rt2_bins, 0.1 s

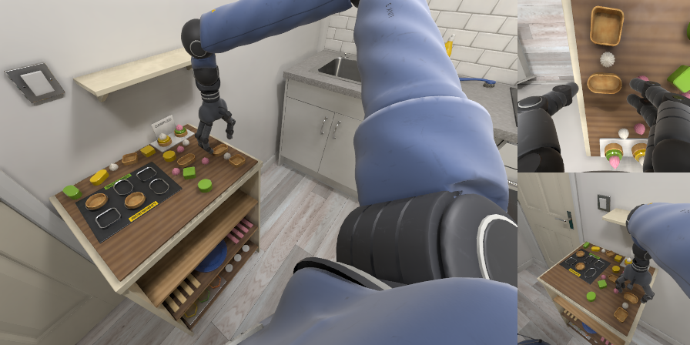R 732 -362 67, 1 -1 -100, -14 99 -1, 87, tips 0 -56 177, 15 54 178, -15 54 178. Base. Camera 119 -59 565, 54 -45 -71, -64 -77 0

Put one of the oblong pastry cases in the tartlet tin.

0 128 128 124 128 128 128 119 128 132 128 128 124 128 128 124 128 128 128 128
